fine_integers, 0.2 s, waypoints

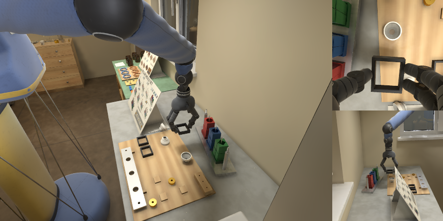R 769 -349 902, -1 0 -100, -100 9 1, 53, tips 0 -38 176, 15 38 178, -15 37 178. Base. Camera 462 -1011 1471, 27 79 -54, 94 -34 -4
76943,-34939,90186,21086,-23145,-67,5346,0,-3846,17609,1517,3758,17771,-1517,3743,17768,0,0,0

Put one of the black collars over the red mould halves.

83107,-33744,92724,20540,-23673,0,3848,0,-3399,17520,1517,3315,17701,-1517,3301,17697,5,2,1
